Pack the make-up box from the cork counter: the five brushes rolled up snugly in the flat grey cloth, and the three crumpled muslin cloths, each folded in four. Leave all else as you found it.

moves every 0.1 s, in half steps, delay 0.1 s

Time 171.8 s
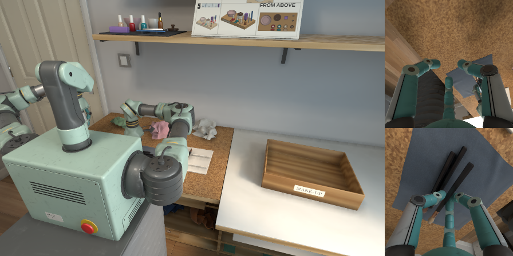C528 R435653476500600500474500404005t500485647i505505645m493506645e497588443 L371620483500600500526500597039t500528647i524486646m476486646e317581442

R500514498
hold
R500504496
hold
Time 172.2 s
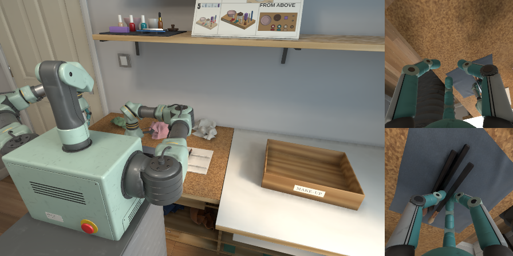C528 R434656476500600500474500404005t500485647i505505645m493506645e497590444 L371620483500600500526500597039t500528647i524486646m476486646e317581442

R502498496
hold
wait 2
R500498498500498500500
R500498498500496500500i490492493m509493494
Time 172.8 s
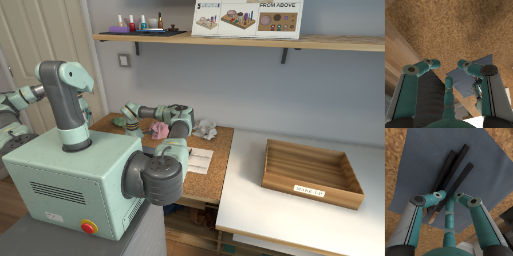C528 R434656476500600500474500404005t500485647i505505645m493506645e497590444 L371620483500600500526500597039t500528647i524486646m476486646e317581442

Rt500507496i496495496m504496497
R502498496t500498499i506501500m494502501
R502498496500498500500t500493500i514506501m488505502
Rt500492500i515506502m487506502
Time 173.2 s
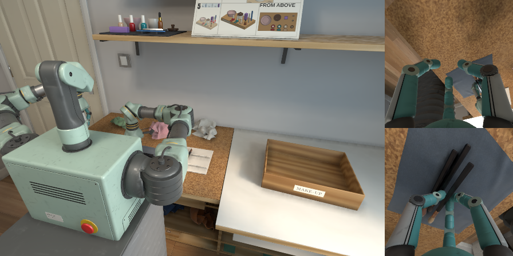C528 R434656476500600500475500403007t500484646i506506645m492506645e497590444 L371620483500600500526500597039t500528647i524486646m476486646e317581442

hold
Rt500498500i505502501
Ri501501500m499500500
hold
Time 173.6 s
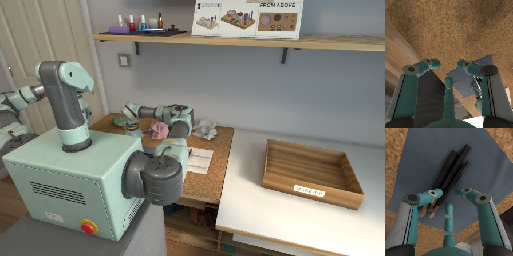C528 R434656476500600500476500403031t500477646i520511647m480512647e497590444 L371620483500600500526500597039t500528647i524486646m476486646e317581442

hold
R502484498
R504472498
R506464498
R506464496
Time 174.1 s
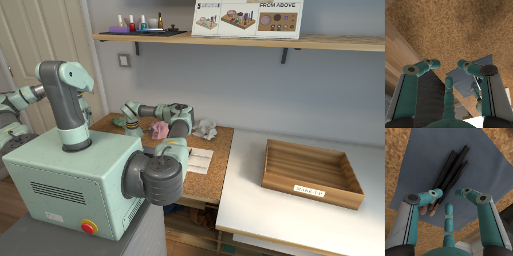C528 R435654476500600500476500403030t500477647i520512647m480511646e497589444 L371620483500600500526500597039t500528647i524486646m476486646e317581442

R508468497
R510474499500502500500
R514478499500512500500
R520482497500526500500
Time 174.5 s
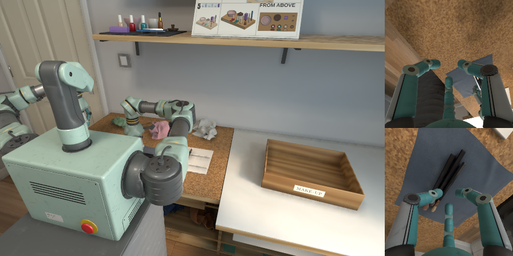C528 R436649476500600500475500403030t500477647i520512647m480511646e498585443 L371620483500600500526500597039t500528647i524486646m476486646e317581442

R528484496500534500500
R538486495500538500500
R546486495502538500500
R553486494500540500500
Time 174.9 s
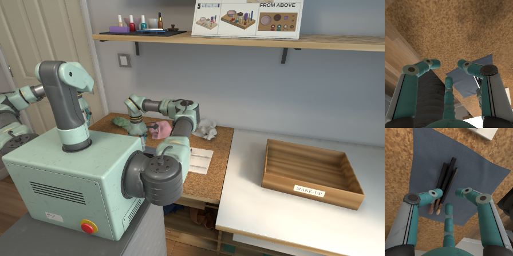C528 R441647476500600500457500410030t500477647i520512647m480511646e502584443 L371620483500600500526500597039t500528647i524486646m476486646e317581442

R559486494500538500500
R565488493500538500500
R567490493500538500500
R569492493500538500500
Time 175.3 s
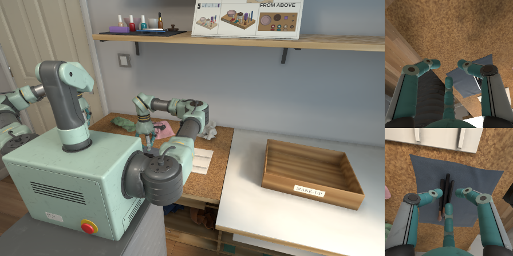C528 R451645475500600500437500422030t500477647i520512647m480511646e511584441 L371620483500600500526500597039t500528647i524486646m476486646e317581442

R569492493500538500500
R567492493500538500500
R565494493500538500500
R561496492500538500500
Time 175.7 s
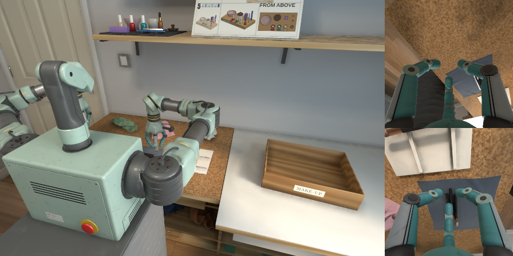C528 R463644475500600500421500439030t500477647i520512647m480511646e522584437 L371620483500600500526500597039t500528647i524486646m476486646e317581442

R559498492500538500500
R559498494500538500500
R561500492500536500500
R563500493500536500500
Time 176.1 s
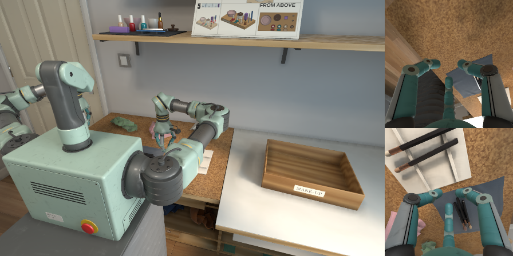C528 R474644474500600500408500462030t500477647i520512647m480511646e532586433 L371620483500600500526500597039t500528647i524486646m476486646e317581442

R565502493500536500500
R565504493500536500500e542520475
R563506493500536500500
R561506492500538500500
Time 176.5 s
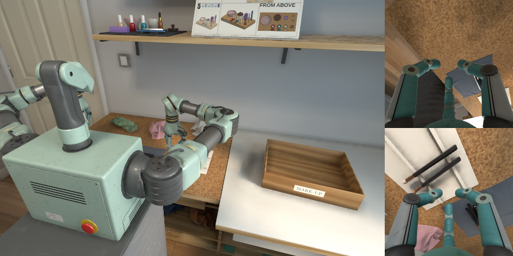C528 R485645473500600500402500483030t500477647i520512647m480511646e540588428 L371620483500600500526499597039t500528647i524486646m476486646e317581442

R559508492500538500500
R555508492500538500500
R547508493500536500500
R540508495500536500500
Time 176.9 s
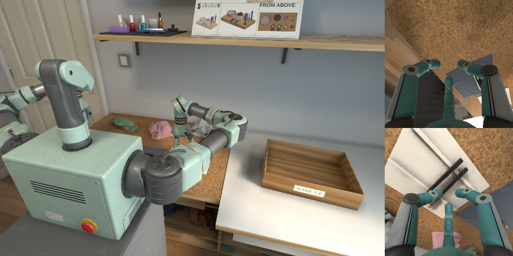C528 R495647472500600500400499506030t500477647i520512647m480511646e546591423 L371620483500600500526500597039t500528647i524486646m476486646e317581442

R531510494500536500500
R522510496500534498500
R514512495500524498500
R508512497
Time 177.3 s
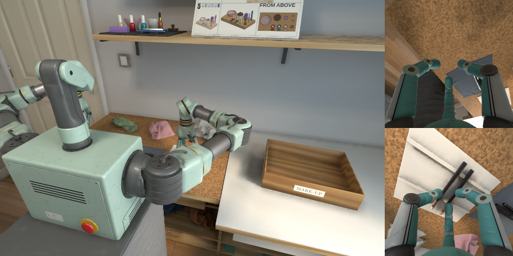C528 R499649472500600500403500525030t500477647i520512647m480511646e549593421 L371620483500600500526500597039t500528647i524486646m476486646e317581442

R506516496
R504518496
R504520496
R504522496
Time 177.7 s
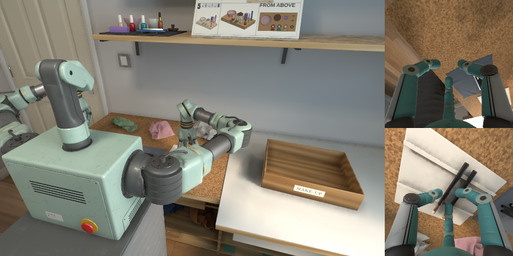C528 R500652471500600500404500527030t500477647i520512647m480511646e549594421 L371620483500600500526500597039t500528647i524486646m476486646e317581442

R502522496
R502522498
R500516498
hold
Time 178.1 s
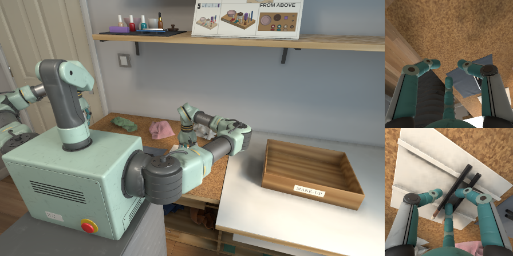C528 R500656471500600500404500527030t500477647i520512647m480511646e549597420 L371620483500600500526500597039t500528647i524486646m476486646e317581442

hold
hold
hold
hold
